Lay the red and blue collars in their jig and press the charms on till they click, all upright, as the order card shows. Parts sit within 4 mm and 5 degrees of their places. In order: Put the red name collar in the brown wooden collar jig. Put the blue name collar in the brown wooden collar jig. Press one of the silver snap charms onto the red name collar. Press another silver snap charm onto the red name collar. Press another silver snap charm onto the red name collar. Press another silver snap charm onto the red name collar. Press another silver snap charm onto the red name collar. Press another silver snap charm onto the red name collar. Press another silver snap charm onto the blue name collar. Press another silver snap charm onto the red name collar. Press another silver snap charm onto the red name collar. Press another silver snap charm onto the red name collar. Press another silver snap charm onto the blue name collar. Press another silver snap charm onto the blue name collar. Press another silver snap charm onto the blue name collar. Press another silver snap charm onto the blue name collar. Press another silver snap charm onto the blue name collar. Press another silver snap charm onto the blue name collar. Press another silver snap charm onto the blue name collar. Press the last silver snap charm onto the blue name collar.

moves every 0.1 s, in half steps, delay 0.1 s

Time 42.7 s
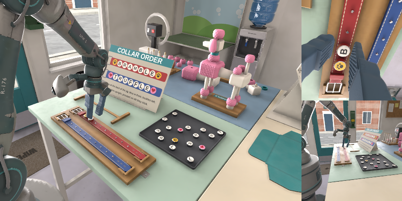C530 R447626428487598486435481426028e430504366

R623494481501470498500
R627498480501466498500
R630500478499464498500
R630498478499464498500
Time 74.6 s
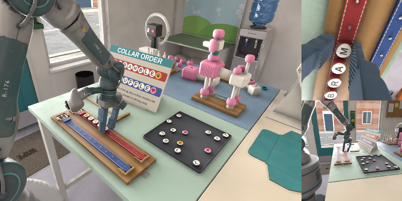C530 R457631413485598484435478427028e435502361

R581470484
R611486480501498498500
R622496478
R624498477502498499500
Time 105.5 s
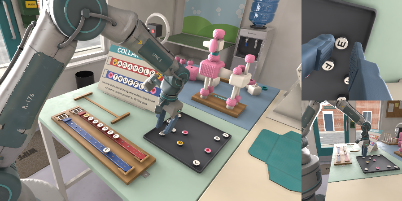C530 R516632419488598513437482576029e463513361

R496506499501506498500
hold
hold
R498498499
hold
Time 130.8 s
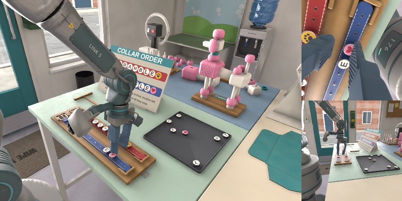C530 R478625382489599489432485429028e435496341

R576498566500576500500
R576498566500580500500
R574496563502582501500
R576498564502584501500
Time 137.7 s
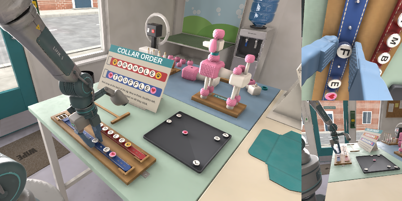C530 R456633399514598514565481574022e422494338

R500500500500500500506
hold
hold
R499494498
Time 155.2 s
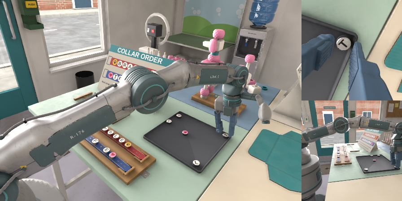C530 R587634415513599490579483441029e497561372

hold
hold
hold
R499504496
R502512494
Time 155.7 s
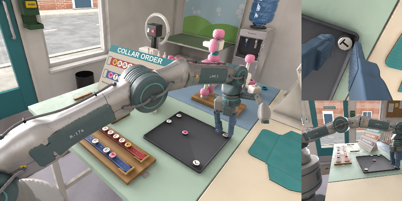C530 R587634415514599490579483441029e497561372

R502512494
R496506499
R486502507
R476498512
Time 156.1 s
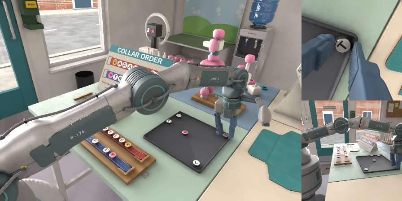C530 R587636415513599490579483441029e497561372

R476496514
R478496513
hold
R496500501
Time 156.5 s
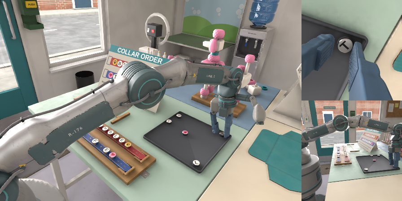C530 R583636418514599490579483441029e495558373

R501504498
R499508498
R496506499
R496502499500502500487
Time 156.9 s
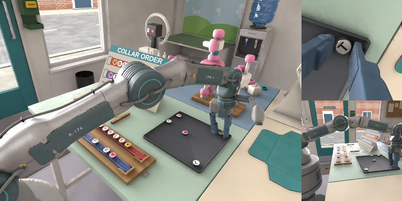C530 R584638418514599490579483441029e495559373

R496498499
hold
hold
R496496499
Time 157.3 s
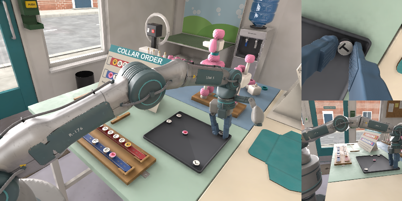C530 R584638418513599489578483440023e496559374

R496486499
R496470499500496500490
R496452499500482500500
R490442497500466500500
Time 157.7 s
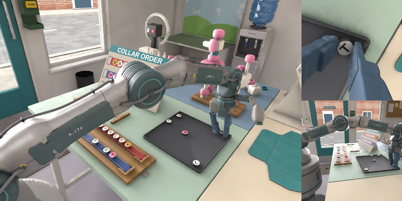C530 R584635418513599490580483442022e495557373

R465446499500454500500
R436458498501446498500
R416476498501440498500
R407488498500436500500
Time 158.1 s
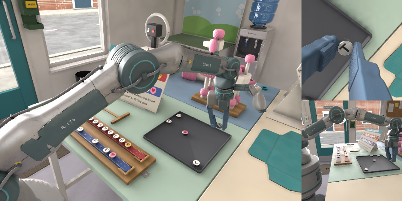C530 R575625417517598495595482474022e485536368

R407498498499432502500
R405498498499428502500
R405498498499426502500
R405496498499422502500
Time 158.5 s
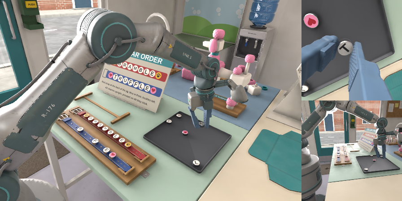C530 R556625417517598504595482524022e472521363

R407498498499420502500
R407498498501418502500
R407498498501416502500
R408496496499412502500
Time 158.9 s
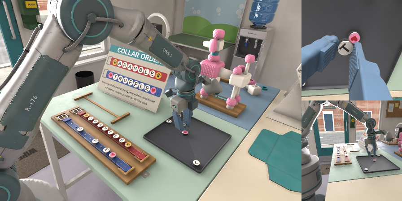C530 R537625417512598512566483573022e462512358

R407496498499410502500
R407498498499410502500
R409498499499410502500
R409498499499410502500
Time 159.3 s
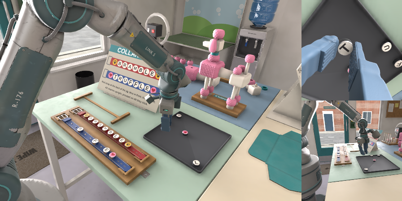C530 R517625416503599517507483598022e454506355

R407498498499408502500
R407498498499408502500
R409496501499408504500
R409496501499410504500
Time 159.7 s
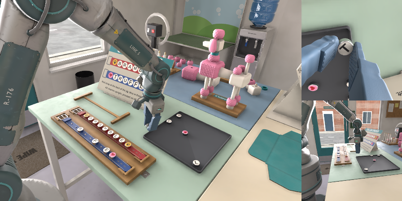C530 R498625416492599514444483581022e448504354

R409498499499410502500
R407498498499410502500
R407498498498412501500
R409498501498414501500
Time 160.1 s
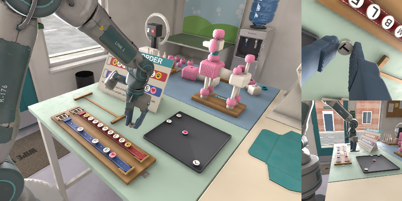C530 R479625416484599506406483530022e441502355

R409498501499416502500
R409496501499418502500
R407498498499422502500
R407498498499424502500
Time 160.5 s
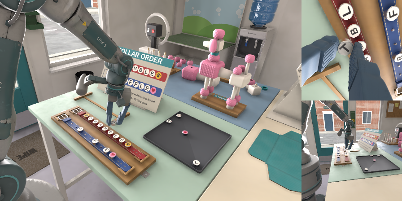C530 R460625416484599495406483470022e433500356

R409498499500426500500
R409496499500430500500
R409498499499434502500
R412498497499438502500
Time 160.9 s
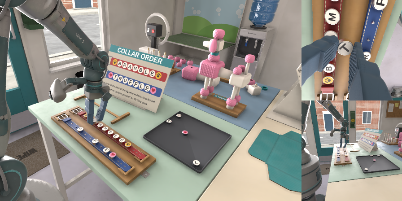C530 R441625416489599487434484426022e425499355

R424504499499442502500
R440512499499448502500
R467522500499460502500
R488524499500476500500
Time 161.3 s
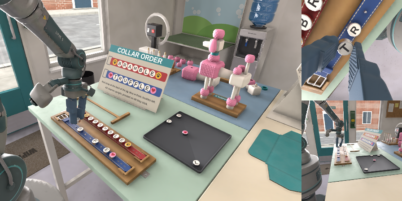C530 R426627416495598483470483406022e420499358

R501514498502488501500
hold
hold
R499498498
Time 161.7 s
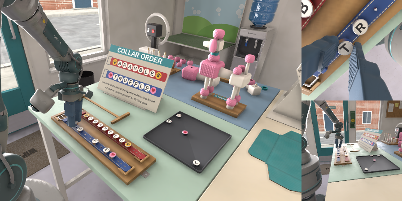C530 R426630416496599484478483404022e420500359

hold
hold
R503498497
hold
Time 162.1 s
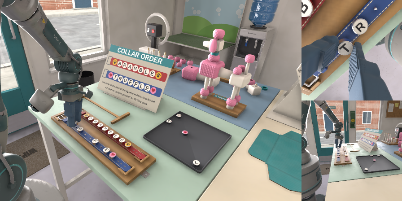C530 R426630416496599484477483404022e420500359

R503498497
hold
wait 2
R501506496495496503500
R501514496491494504500
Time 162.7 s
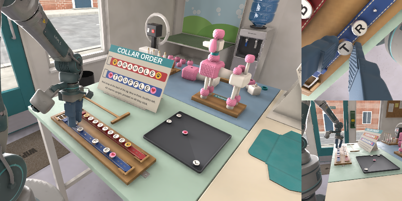C530 R426630416496599483478483404022e420500360

R501516498493496504500
R501514498498498501500
R501514496
R501516496
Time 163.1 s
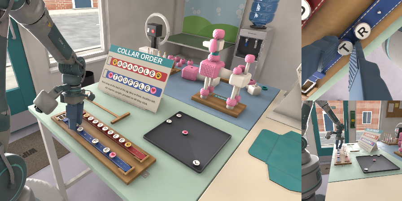C530 R426633416494598479481478404022e421502364

R501518496
hold
R501510496
R501502496
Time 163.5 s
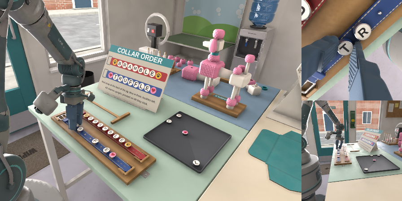C530 R427634416495598479481479404022e421502364

R501498496
R499494496
hold
hold
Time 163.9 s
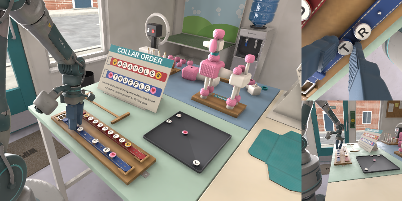C530 R426633416494598479481478404022e421502364

hold
R501496498
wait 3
R501496498
hold
hold
R501496496
hold
R501498498
R501500498501500498500
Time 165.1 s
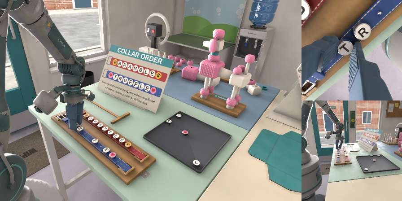C530 R427633416494598479481478404022e421502363

R501502498501500498510
R501500496501500498506
hold
hold
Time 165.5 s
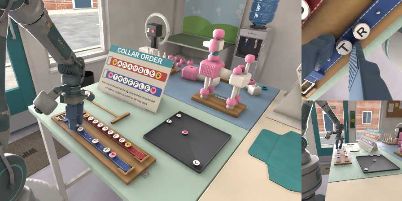C530 R427633416495598480481479404030e421502363

R501488498
R499468496
R520456489
R554460477500498500500
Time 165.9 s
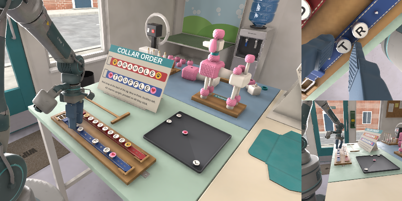C530 R427629416496598479481479404028e421500359

R589474468500496500500
R610488461
R618496459501498498500
R621498457501496498500
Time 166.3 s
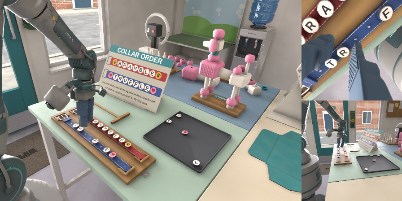C530 R446625409495598480482479404028e427499354

R619498455501496496500
R621498456501496496500
R621498457501496496500
R621498457501496498500
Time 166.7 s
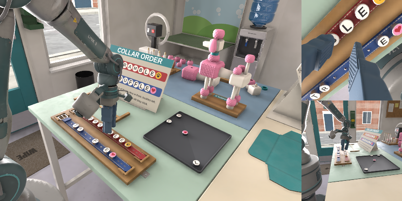C530 R471625401496598481485480403028e436499352

R621498457501496498500
R621498457501496496500
R621498457499494496500
R621498457499494496500
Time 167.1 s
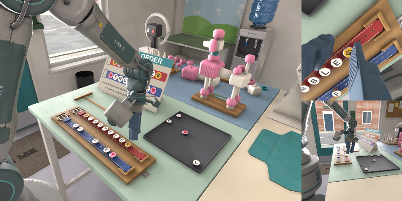C530 R496625392496598482488482402028e446502352

R621500457
R621500457501496496500
R621498457
R620498459501496498500
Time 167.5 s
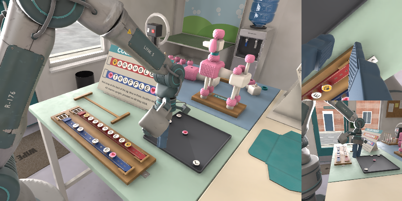C530 R521625383497598482491482402028e460508351

R614504462501496498500
R602516465
R573528474501498496500
R537540487
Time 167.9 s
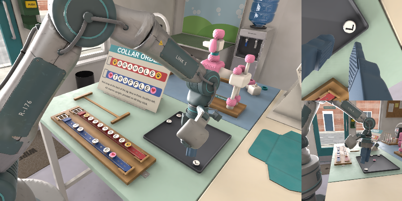C530 R544627375497599483493483402028e473516350

R509536498499498498500
R498518501499498498500
hold
hold
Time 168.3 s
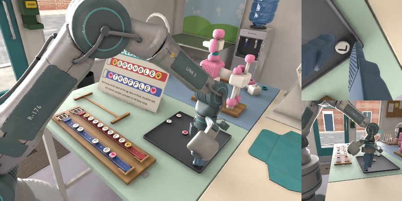C530 R547633375498598483494483402028e475518351

hold
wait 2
R496498501
R495500503
hold
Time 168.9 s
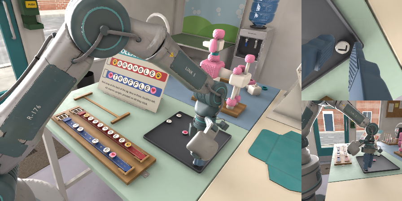C530 R547634375499599483494483402028e475518351

hold
R498496499
hold
R497502497
R494510492
R495510495
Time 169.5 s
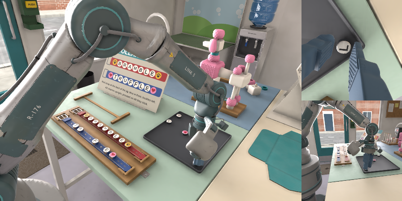C530 R546634375499599483494483402028e475518351

R496506499
R496502514
R498500524
R499498527
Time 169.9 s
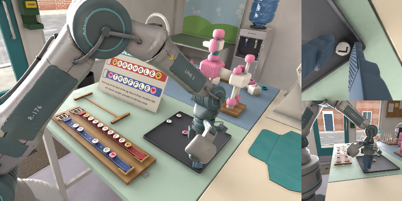C530 R546636376499599483494483402028e476519353

R498496522
R499498512
R498502501
R499506496
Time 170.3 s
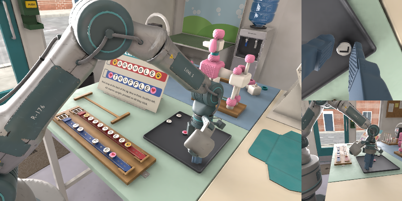C530 R546636380499598483494483402028e476520354

R499506498
R498504499
R496502499500498500487
hold
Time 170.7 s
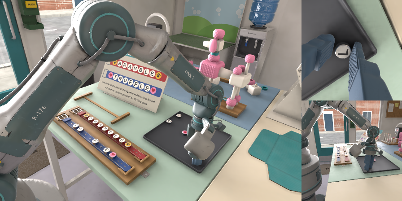C530 R547638379499599483494483402028e477520354

R496498499500500500500
hold
R498494499
R498476499
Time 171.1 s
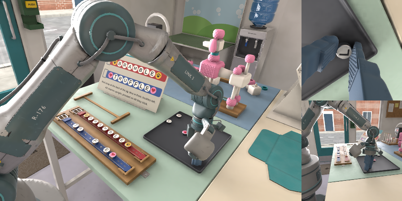C530 R546638379499599483494483402023e477520354

R494454500500504500490
R470436503500510500500
R443434506500518500500
R409456509500522500500
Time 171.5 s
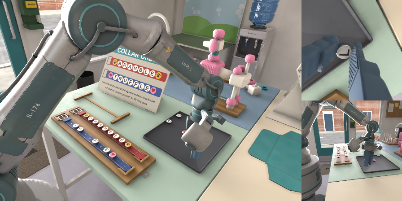C530 R541627380498599483487483402022e470514352

R383482513500526500500
R370498515499528502500
R368498515501530502500
R368498513501530502500
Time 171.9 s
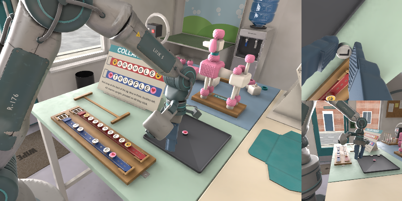C530 R516625383496599484468483407022e455505349

R368498513501532502500
R368500515501532504500
R368500515501530504500
R368498513501530502500
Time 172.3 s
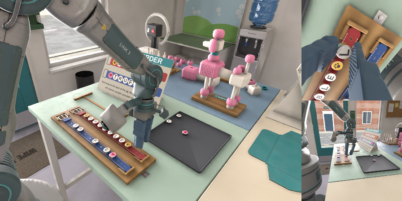C530 R488625385492599485448483416022e440499346

R370498513501528502500
R375500512501526504500
R387504514501524504500
R423518509501518502500
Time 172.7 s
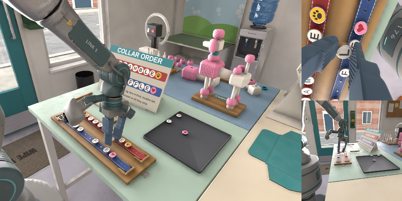C530 R463625388489599487433483428022e429496341

R462530504501512502500
R489524501501508502500
hold
R499498498
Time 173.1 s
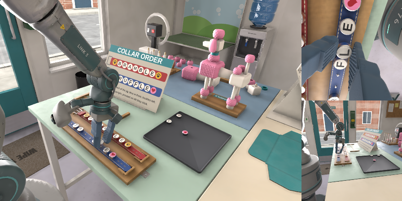C530 R458630389488599488428483432022e429496343

hold
R498500499
R498508499497506503500
R498514499495510505500
